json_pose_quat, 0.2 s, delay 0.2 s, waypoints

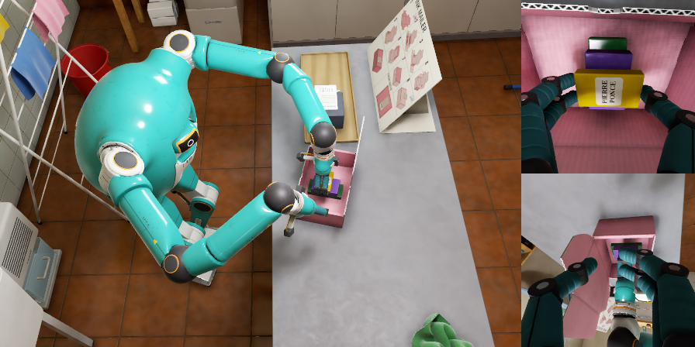R 587 -187 222, 24 41 -88, -97 13 -20, 25, tips 0 -22 146, 12 21 146, -12 21 147. L 590 11 63, 6 0 -100, 1 100 0, 70, tips 0 45 145, 12 -43 146, -12 -42 147. Base. Camera 707 -810 1386, -21 51 -84, 96 27 -7
{"right": {"position": [0.587, -0.187, 0.222], "rotation": [0.235, -0.654, 0.716, 0.073], "gripper": 0.025, "thumb": [0.000, -0.022, 0.146], "index": [0.012, 0.021, 0.146], "middle": [-0.012, 0.021, 0.147]}, "left": {"position": [0.590, 0.011, 0.063], "rotation": [0.030, 0.003, 1.000, 0.002], "gripper": 0.070, "thumb": [0.000, 0.045, 0.145], "index": [0.012, -0.043, 0.146], "middle": [-0.012, -0.042, 0.147]}, "base": [0.000, 0.000, 0.000]}

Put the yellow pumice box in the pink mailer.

{"right": {"position": [0.605, -0.179, 0.230], "rotation": [0.235, -0.653, 0.716, 0.074], "index": [0.012, 0.020, 0.147]}, "left": {"position": [0.591, 0.021, 0.118], "gripper": 0.077, "thumb": [0.000, 0.049, 0.145], "index": [0.012, -0.048, 0.146], "middle": [-0.012, -0.046, 0.147]}}
